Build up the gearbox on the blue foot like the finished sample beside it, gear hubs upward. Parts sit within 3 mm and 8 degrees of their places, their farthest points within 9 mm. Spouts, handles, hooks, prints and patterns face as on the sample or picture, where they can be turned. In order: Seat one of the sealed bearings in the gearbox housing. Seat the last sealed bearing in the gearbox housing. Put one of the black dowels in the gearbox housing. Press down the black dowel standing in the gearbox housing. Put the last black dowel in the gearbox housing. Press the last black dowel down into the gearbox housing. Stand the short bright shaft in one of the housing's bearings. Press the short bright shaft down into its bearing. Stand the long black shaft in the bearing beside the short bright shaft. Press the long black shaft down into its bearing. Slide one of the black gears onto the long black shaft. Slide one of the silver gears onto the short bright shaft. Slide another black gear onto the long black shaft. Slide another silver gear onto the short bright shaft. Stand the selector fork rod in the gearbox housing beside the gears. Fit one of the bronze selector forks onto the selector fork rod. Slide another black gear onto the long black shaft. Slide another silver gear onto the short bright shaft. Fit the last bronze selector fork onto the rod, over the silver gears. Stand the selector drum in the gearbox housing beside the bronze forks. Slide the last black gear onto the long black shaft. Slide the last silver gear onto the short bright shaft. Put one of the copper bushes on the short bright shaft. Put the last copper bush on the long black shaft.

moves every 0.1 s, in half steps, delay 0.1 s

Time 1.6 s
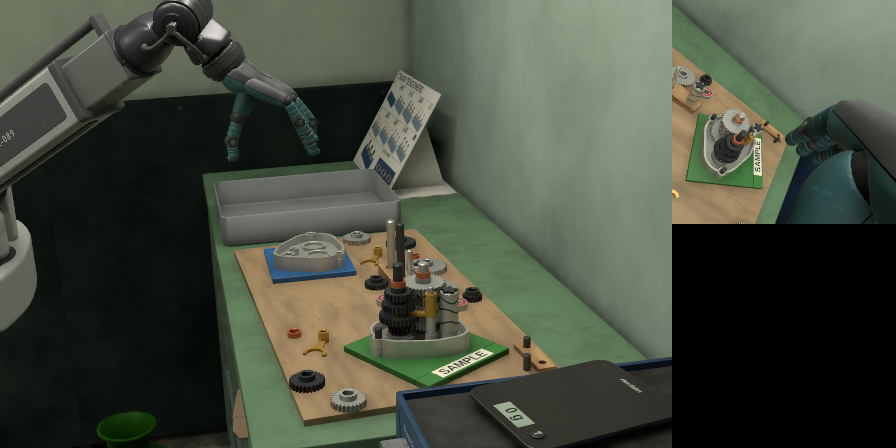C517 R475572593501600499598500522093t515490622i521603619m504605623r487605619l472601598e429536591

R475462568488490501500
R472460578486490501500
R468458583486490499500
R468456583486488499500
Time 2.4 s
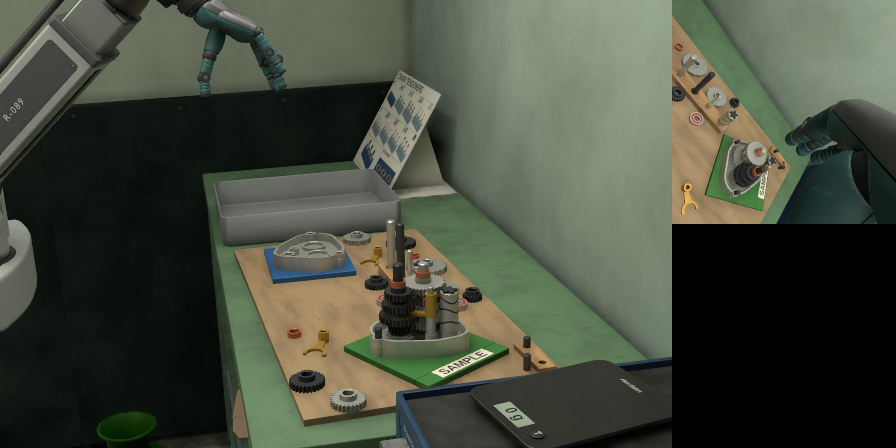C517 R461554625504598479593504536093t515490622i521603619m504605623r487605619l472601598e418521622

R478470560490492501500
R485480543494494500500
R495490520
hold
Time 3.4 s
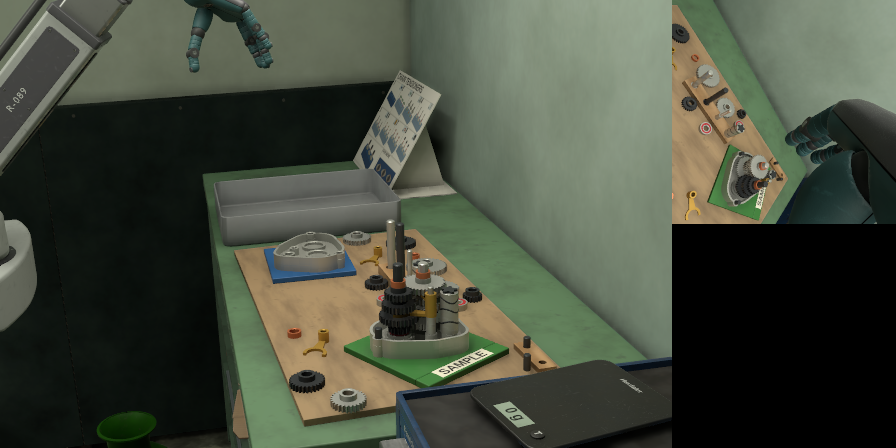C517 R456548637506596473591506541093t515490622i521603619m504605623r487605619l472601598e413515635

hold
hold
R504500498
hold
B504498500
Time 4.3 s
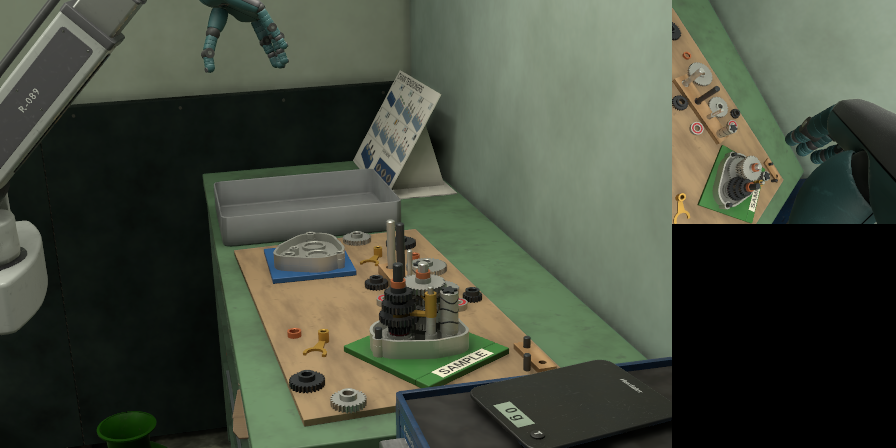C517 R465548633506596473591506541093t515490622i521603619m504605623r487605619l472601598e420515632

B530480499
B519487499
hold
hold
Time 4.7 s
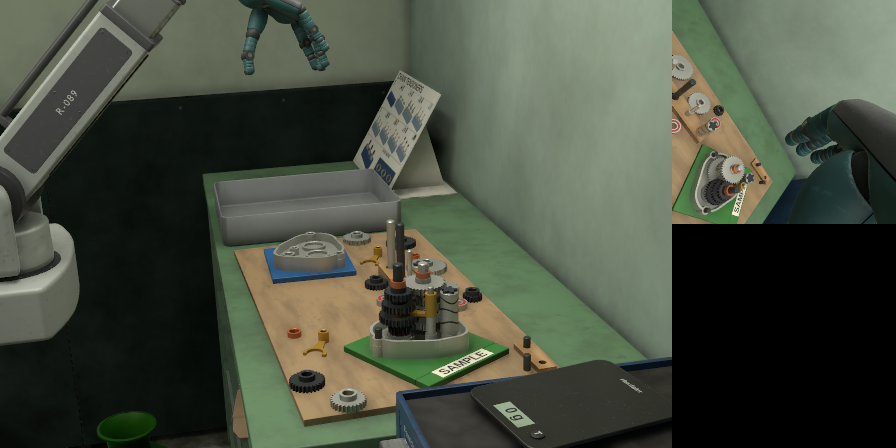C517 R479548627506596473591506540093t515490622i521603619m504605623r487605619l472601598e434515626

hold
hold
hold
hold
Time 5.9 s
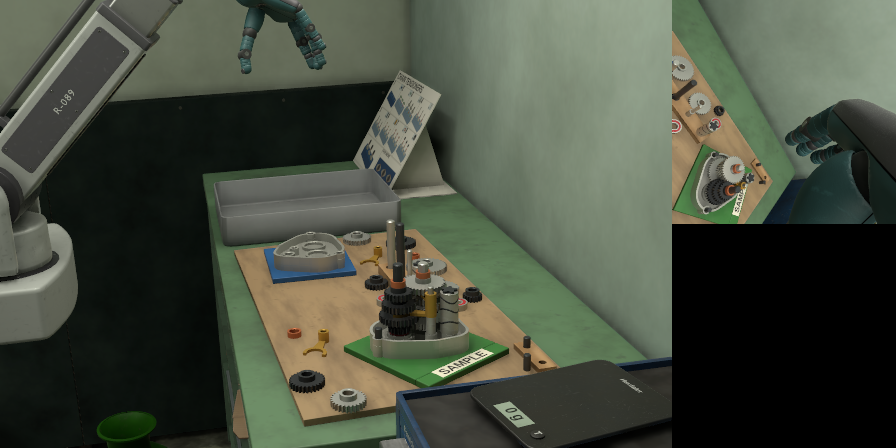C517 R478548628506596473591506540093t515490622i521603619m504605623r487605620l472601599e434515626

Rm502500500r503435465l508439486
Rr504453461l509446469
Rr503480468
Rr501495489l503491481
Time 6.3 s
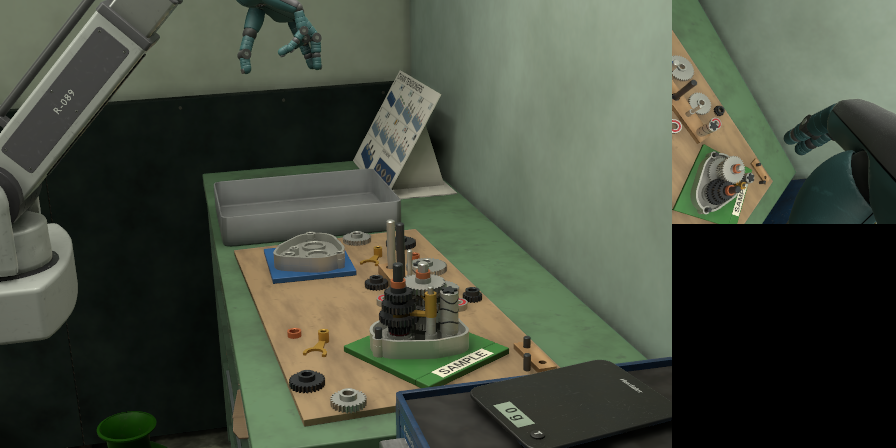C517 R478548628506596473591506540093t515490622i523603619m506605623r490537594l478542591e434515626

Rr500499497l501499494
R510510501500502500500t500503500i500498501m500497500r500499496l502499496
R525528506502508500500t500507500i500494502m500493500l501499498
R541548511504516502500t500510500i500491503m500490500
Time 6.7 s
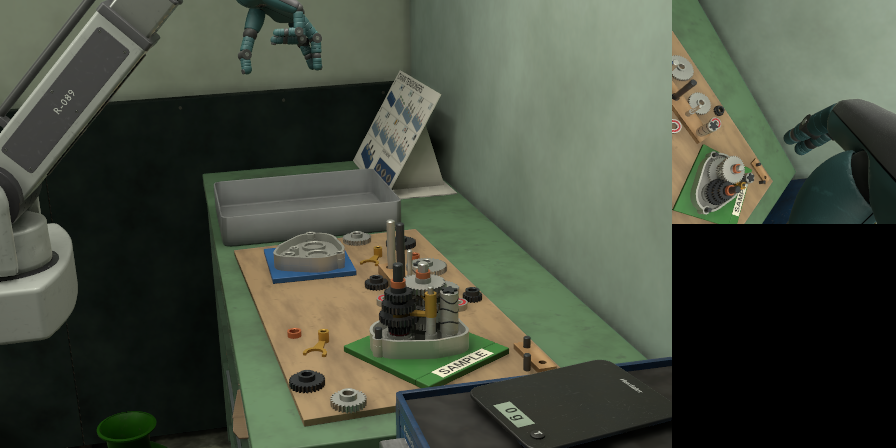C517 R478549628506596473592506540093t515491622i523603619m506605623r491532581l481533573e435516626

R557568516506522502500t500511500i500490503m500489500
R568580519506524500500t500511500i500490502m500489500
R570586519508526499500t500511500i500490501m500489500
R568586519508528499500t500509500i500492501m500494500
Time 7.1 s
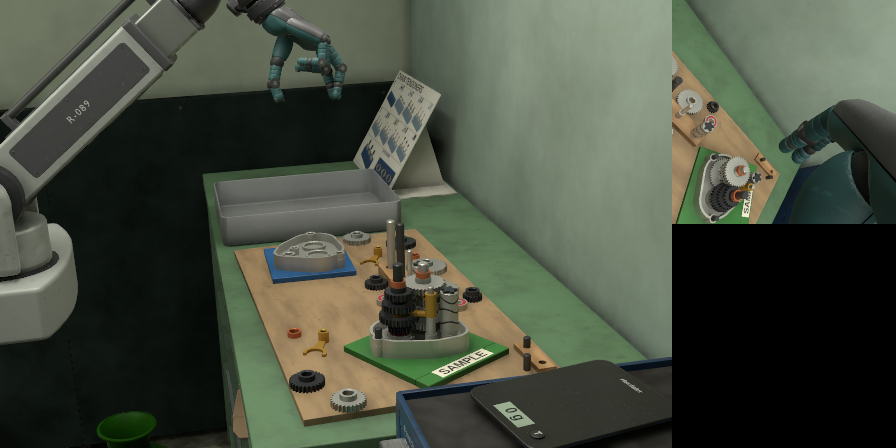C517 R489562631501597476596505526074t515503622i523592622m506592623r491531579l482532571e444527631

R570586519508528499500t500503500i500499500m500498500r500500498l501500499
R570586519508526497500t500495500i500498500m500499500r500500499l501500500
R570586519506526498500t500497500i500497500m500496500
R570588519506528498500t500502500
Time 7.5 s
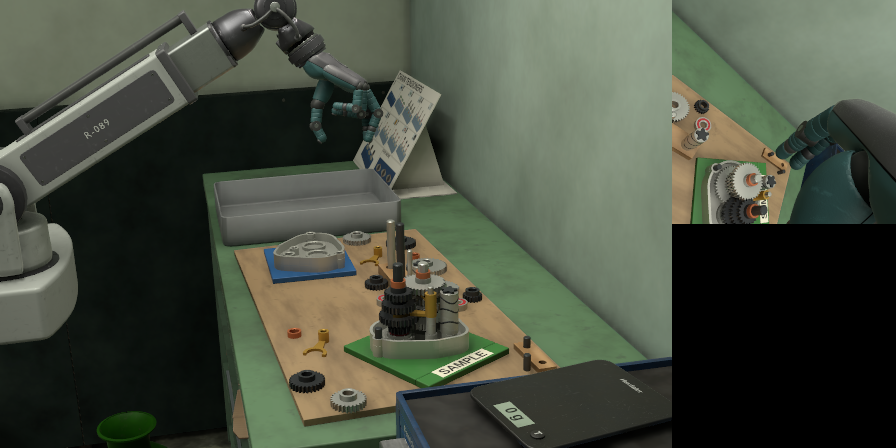C517 R503581636496598482600505506062t515509622i523586623m506586623r491531578l482532570e457542636

R568586519508528495500
R568586519508528495500t500505500
R570586519508528495500t500502500m500498500
R570586521506526496500t500506499i500496500m500496499r500499497l501500499
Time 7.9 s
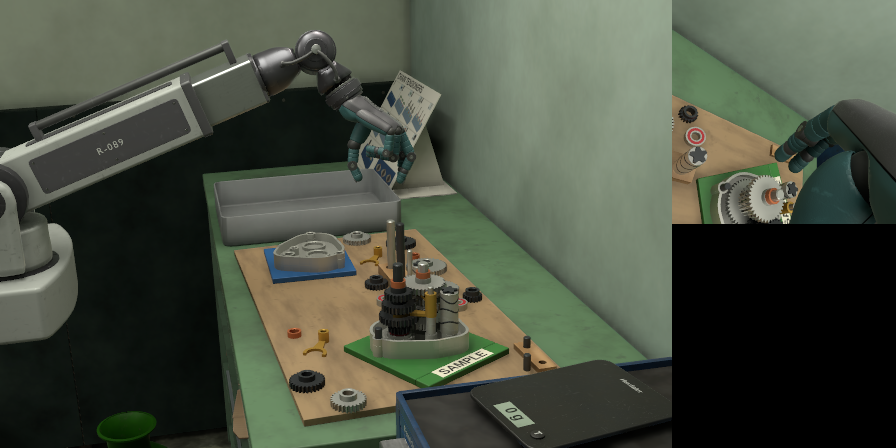C517 R518600640495599488599504485057t515511622i523583623m506583623r491531578l482532570e470557642

R568586519506526496500t500501500i501500500m501500500r500500499l500501501
R568586519508528495500t500502500i500499500m500499500l500501500
R568586519508528495500t499499500i500502500m500502500r500500501l500501501
R568586519506528496500i500501500
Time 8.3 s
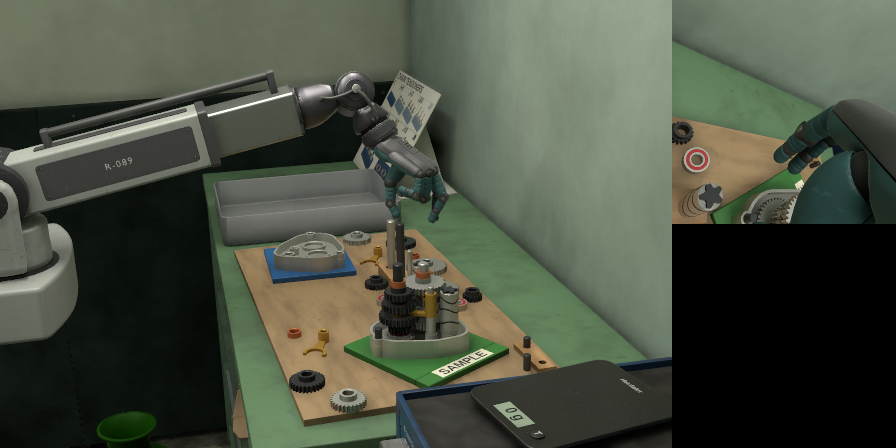C517 R532619645495600494594503466052t515514622i524581623m506581623r491531578l482532570e484572649

R568586519506526494500
R561582517506524494500t500499500
R549578512504520496500
R535572509502516496500
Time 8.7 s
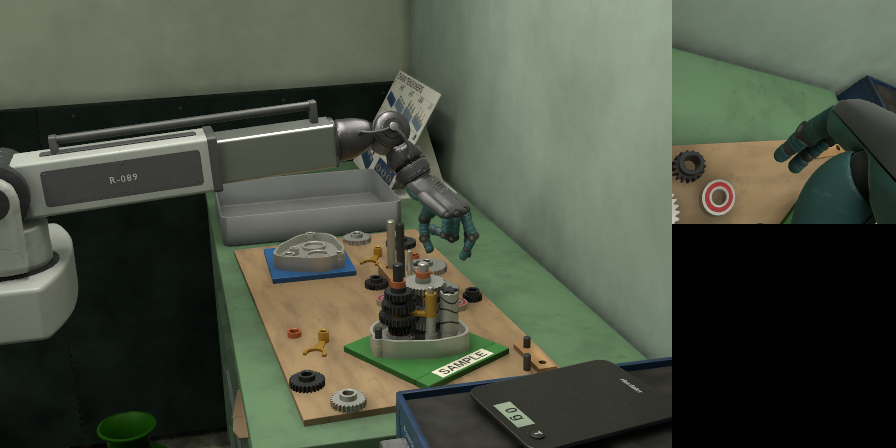C517 R547638650498600499585502448053t515513622i524582623m506582623r491531579l482533570e498588655

R521562506502510498500
R508544501
R502520498
hold
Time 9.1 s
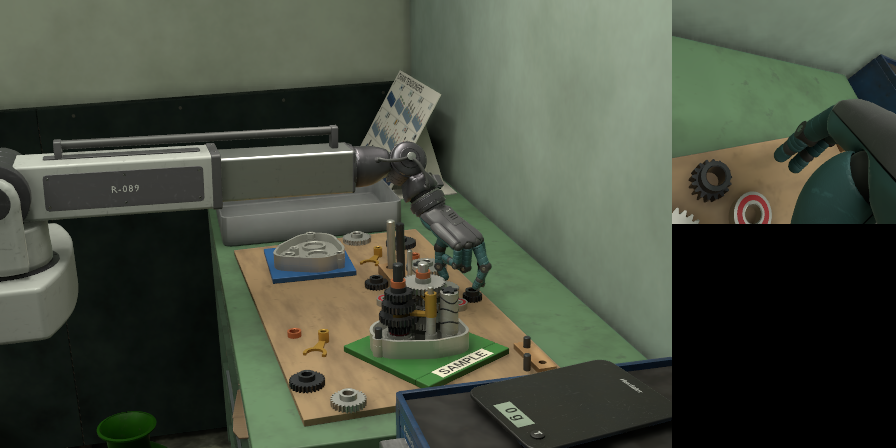C517 R552651651499600501581501441054t515513622i524582623m506582623r491531579l482533570e504600658

hold
R502500500
hold
R498508498500506500500
R494518496500514498500
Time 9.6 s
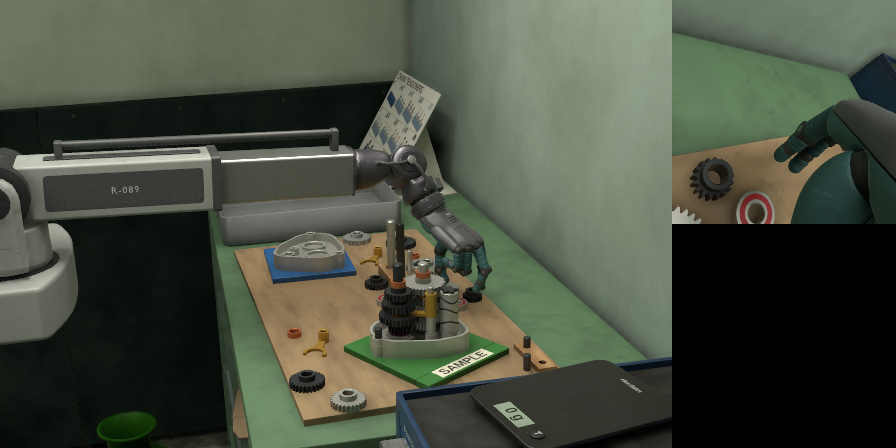C517 R552652651499600501581501441054t515513622i524582623m506582623r491531579l482533570e504600658

R492526497500514500500
R494532498500512500500
R498534498
R500530498
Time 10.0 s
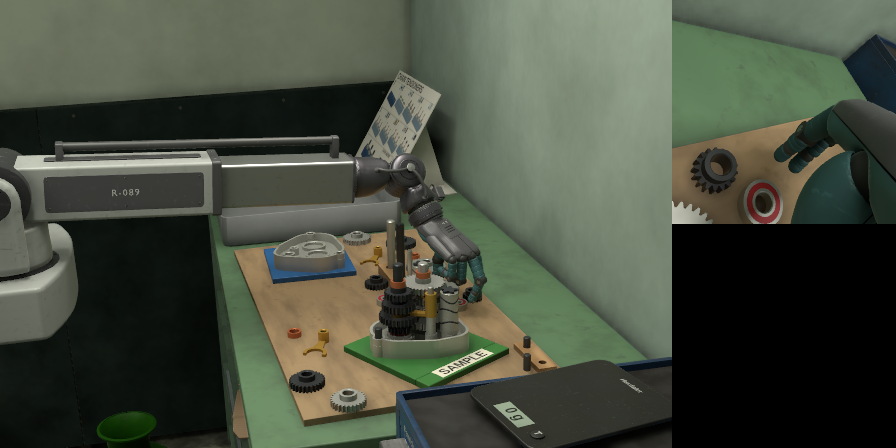C517 R550657651500600501575501434054t515513622i524582623m506582623r491531579l482533570e503605660

R500520498
hold
hold
hold
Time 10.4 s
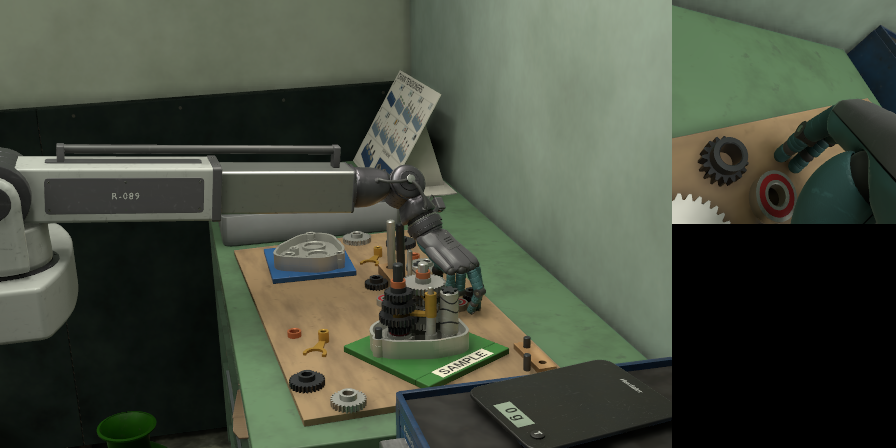C517 R550661651500600501574501433054t515513622i524582623m506582623r491531579l482533570e503609660

hold
hold
R500500498
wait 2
Rt500501500m500499500
Rt500504500i500496500m500496500
Rt500508500i500493500m500492500
Rt500511500i500490500m500490500
Ri500489500m500490500
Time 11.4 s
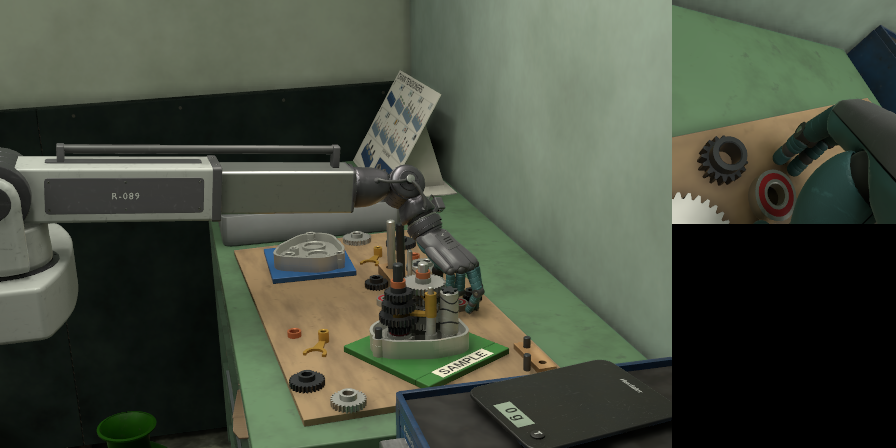C517 R550661651500600501574501433045t515517622i524577623m506577623r491531579l482533570e503609660

Rt500507500i500495500m500496500
Rt500494500m500501500
Rt500499499i500498499m500499499r500500498l501500500
Rt500504498i499495499m500496499r500499496l501499497
Rt501512497i499490498m500491498l502499496
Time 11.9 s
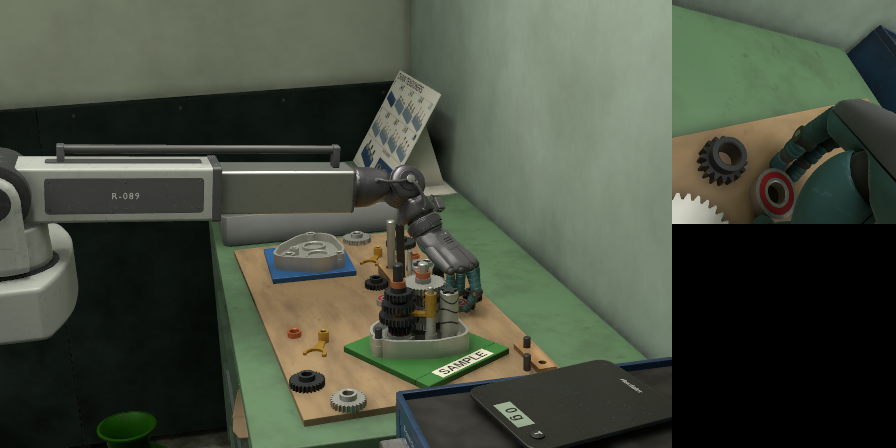C517 R550661651500600501574501433036t515519622i524570623m506571622r491531578l482533570e503609660

R500500500t501510498i499492499m500493499r500499496
Rr500499496l502500496
Rr500499496l501499496
Rr500499496l501499496
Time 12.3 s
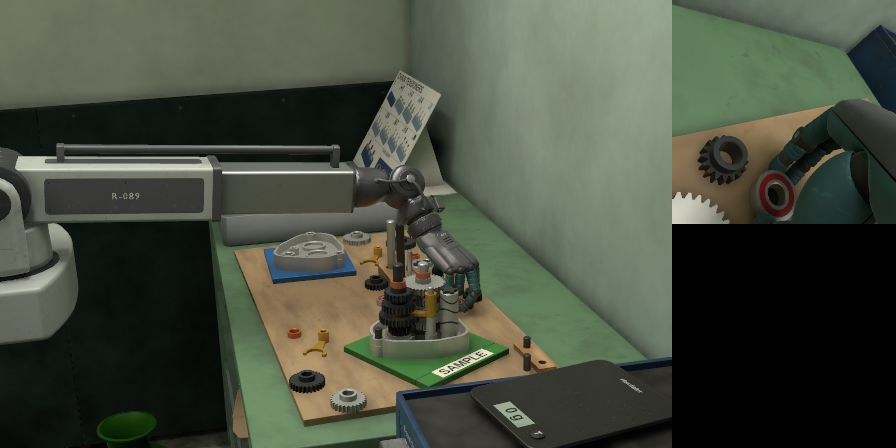C517 R550661651500600501574501433032t515520621i523568623m506568622r491530574l483532565e503609660

Rt501510498r500499496l501499496
Rr500499496l501500496
Rt501511498r500499496
R502498498r500499496l500500498
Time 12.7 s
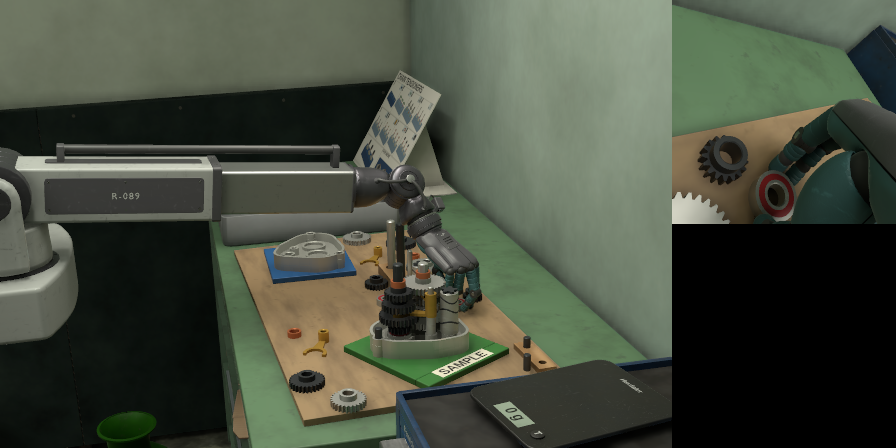C517 R550661651500600501574501433032t515520622i523568623m506568622r492529570l484531559e503609660

R500480498r500500496l500500498
R500456500r500500496
R496430504
R493410511
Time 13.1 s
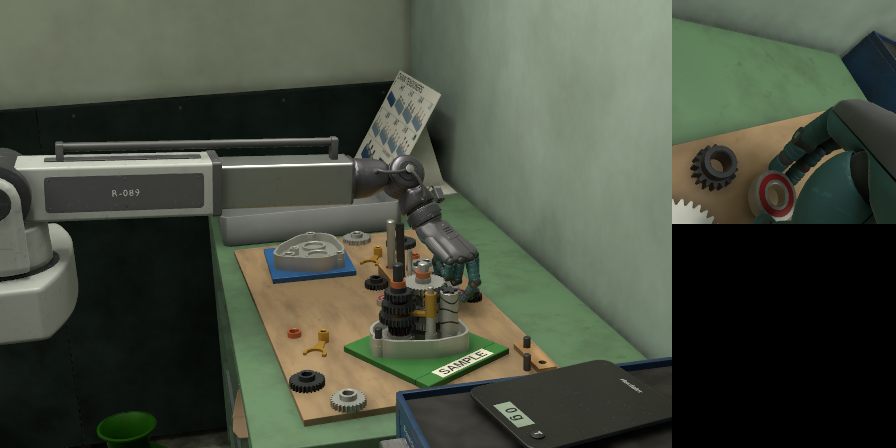C517 R550655651500600501574501433032t515520622i523568623m506568622r492528566l483531557e503605660

R483404519
R474406528r500501497
R463416541
R452430554
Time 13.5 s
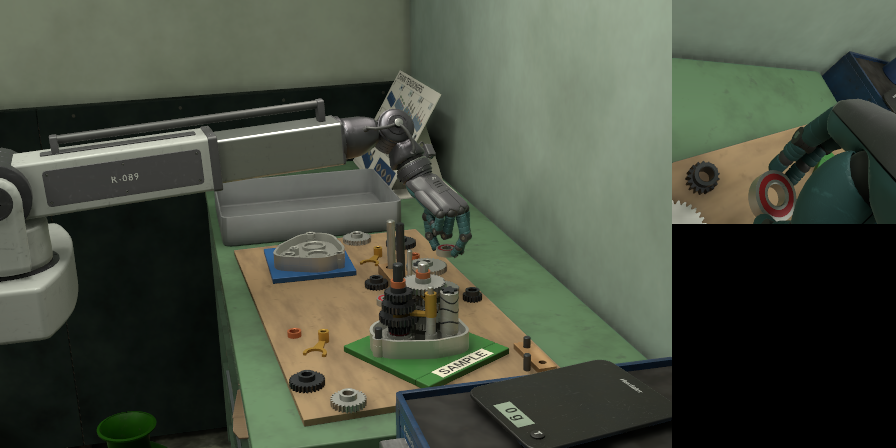C517 R545634656500600501574500433032t515520622i523568623m506568622r492528565l483531556e499587663

R443450564
R439468571
R435484575500500502500
R433496575
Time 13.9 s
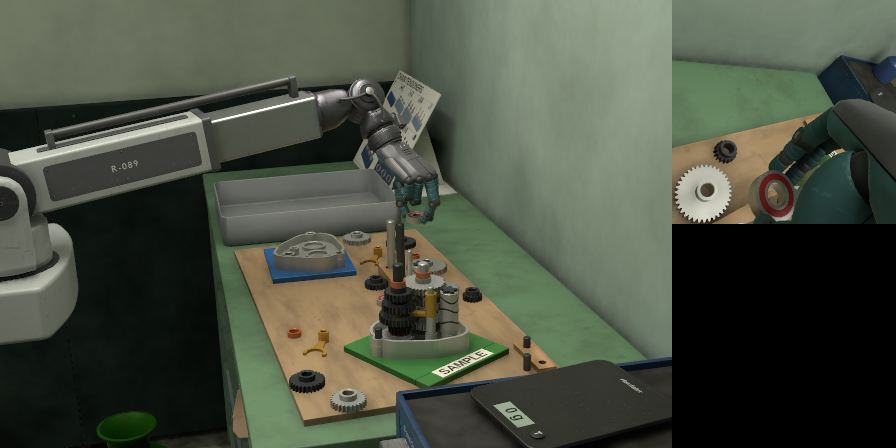C517 R532624671500600500574500433032t515520622i523568623m506568622r492529564l483531556e488578675

R434506577
R433512575
R433514575
R433512575
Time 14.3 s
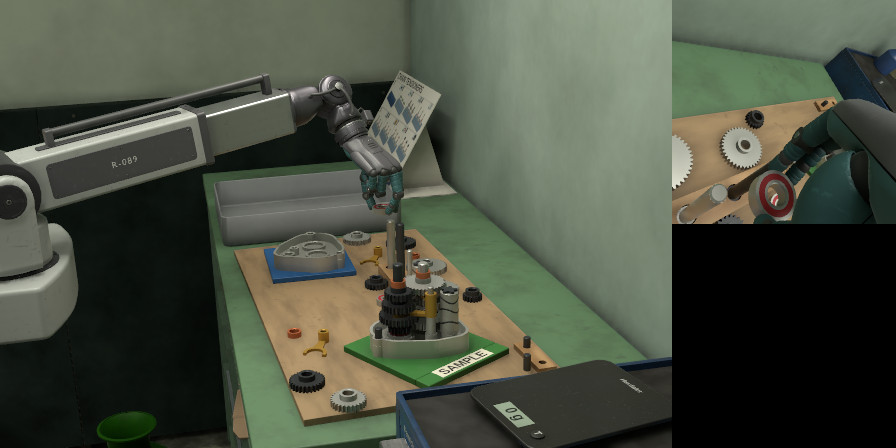C517 R517626688500600500574500433032t515520622i523568623m506568622r492529564l483531556e475578689

R434512577
R435514575
R435514575
R433516575
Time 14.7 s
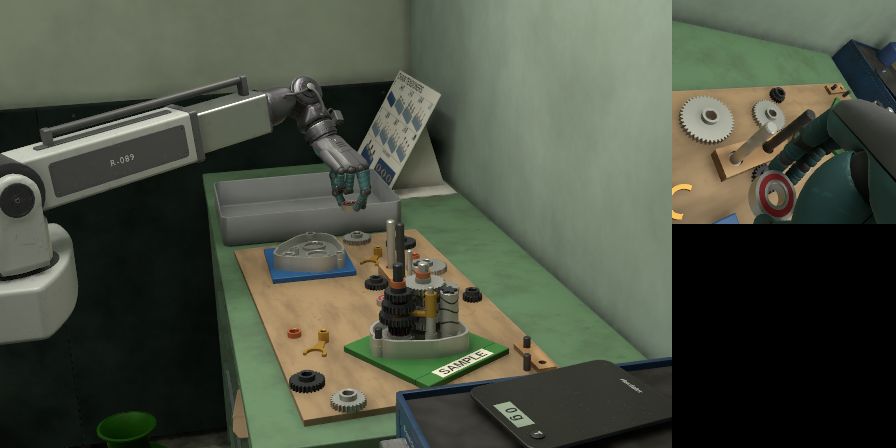C517 R502629705500600500574500433032t515520622i523568623m506568622r492529564l483531556e462581703

R437528571
R443544564
R456562551
R469578536
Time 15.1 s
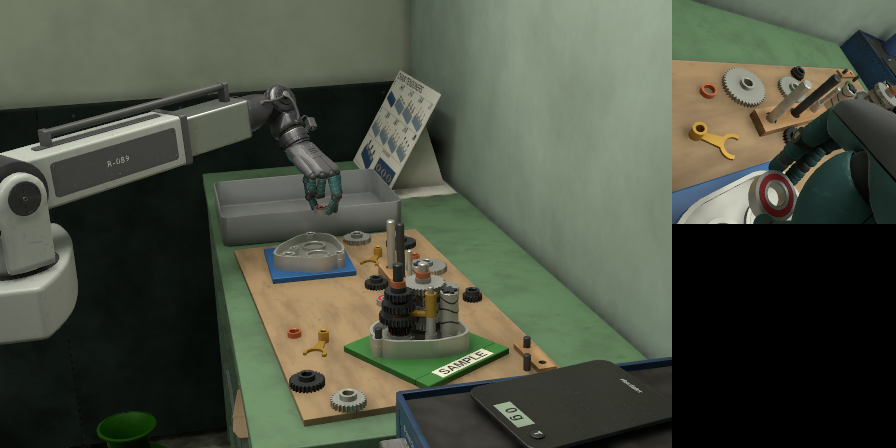C517 R488636720500600500574500433032t515520622i523568623m506568622r492529564l483531556e450586716

R485572519
R494554506
R500530500
R502510498
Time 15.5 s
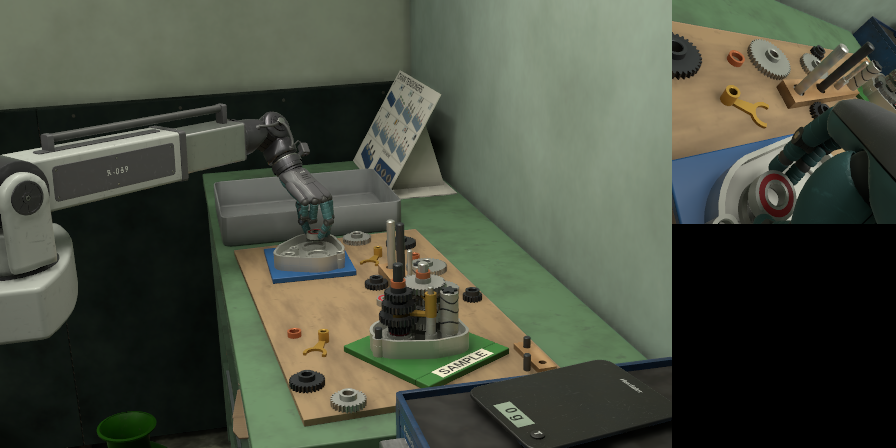C517 R484650724499600500574501433032t515520622i523568623m506568622r492529564l483531556e446598721

hold
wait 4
R504498498
hold
hold
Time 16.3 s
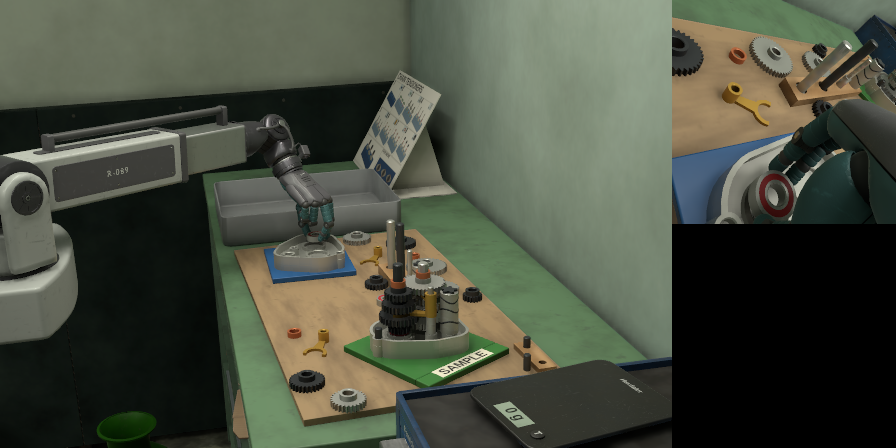C517 R485651724499600501574501433032t515520622i523568623m506568622r492529564l483531556e446599721

hold
R495506492
R491512489498500500500
R493514490
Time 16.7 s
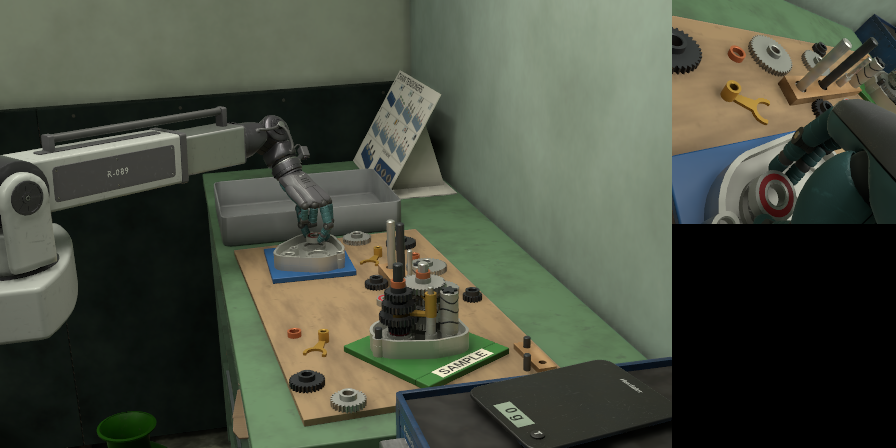C517 R484652723499600500574501433032t515520622i523568623m506568622r492529564l483531556e446600720

R498512494
hold
hold
Rt500508499i500495500r500500499
Rt500503500i500498500m500499500
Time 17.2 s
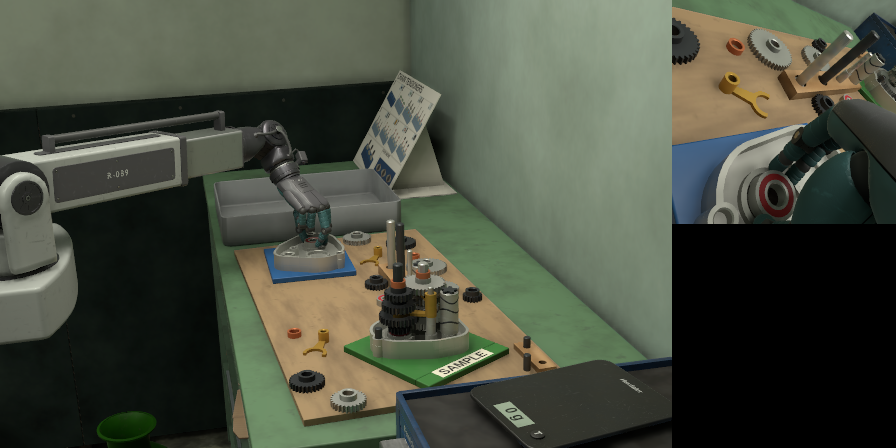C517 R483654722499600500574500433032t515520622i523568623m506568622r492529564l483531556e444602719

Rt500499500i500501500m500501500r499500500l499500500
R502502500r499500500l500500499
Rt500499500i500501500m500501500r500500499l501500500
Ri500501500m500502500r501500500l501500500
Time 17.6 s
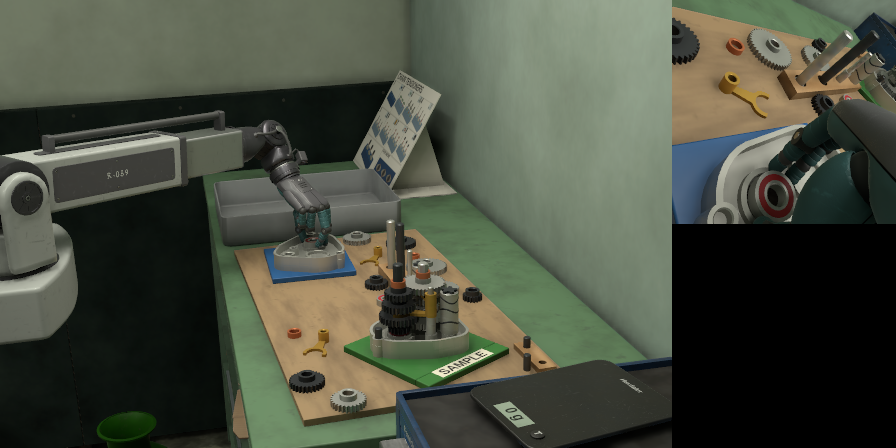C517 R483654722499600500574500433035t515518622i524569623m506569622r492529565l483531556e445602719

Rt500498500i500503500m500503500
Rm500503500
hold
Rt501500500
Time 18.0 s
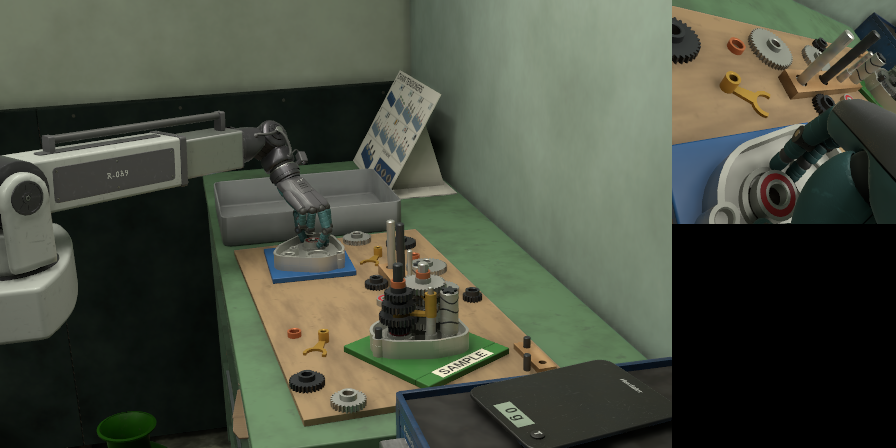C517 R483654723499600500574500433040t515517622i524572623m506572622r493529565l483531556e445602720

R502498498t500502500
R502490498
R502482498i500503500m500502500r499500503l500499504
R502480498t500501500m500503500r499501506l499500509
R502482498t500501500i500503500l499500507
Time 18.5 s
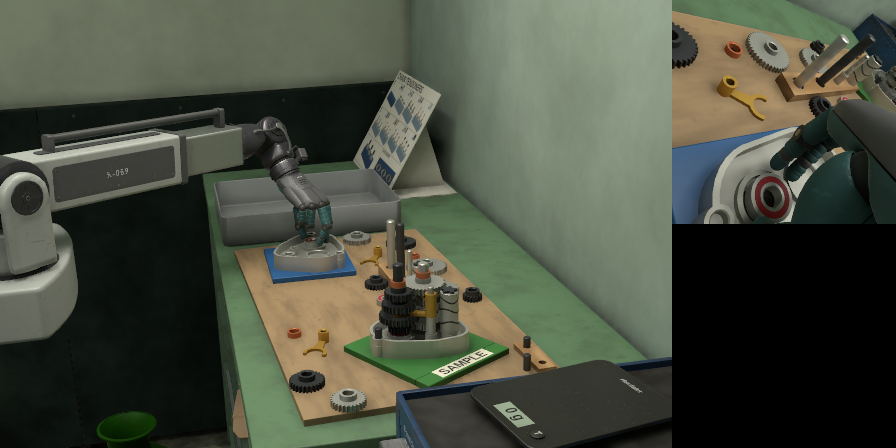C517 R483651722499600500574500433039t515519622i524573623m506573622r492529566l483530557e445600719

R502488498l499502509
Rr499502505
Rl500501506
Rr500501503
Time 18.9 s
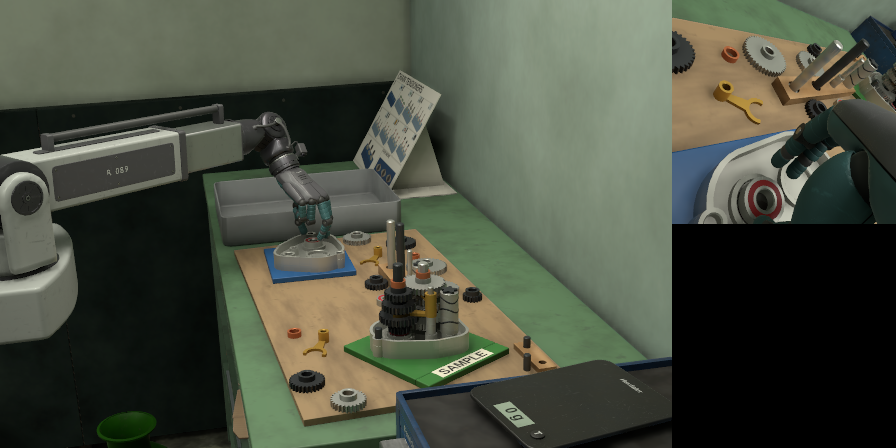C517 R483649722499600500574500433041t515519622i524575623m506575622r491531573l482531567e444598719

Rt500502500i500497500m500499500r500500504l501501504
R502502500502500502500t500505500i500494500m500496500
Rt500509500i500491500m500492500r500500502
R502502498502500502500t500511500i500494500m500490500
